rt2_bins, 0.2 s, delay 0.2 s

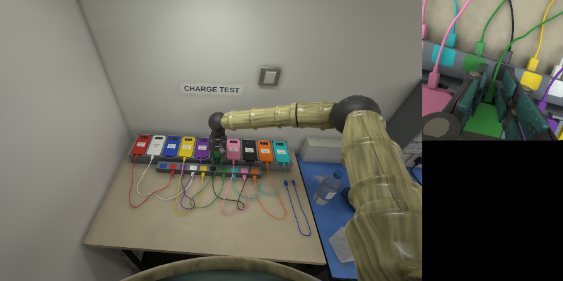R 764 -173 884, -13 3 -99, 27 96 0, 24. Base. Camera 131 -17 1676, 70 -14 -70, -19 -98 0

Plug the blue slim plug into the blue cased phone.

0 128 129 135 128 128 128 200 128 128 128
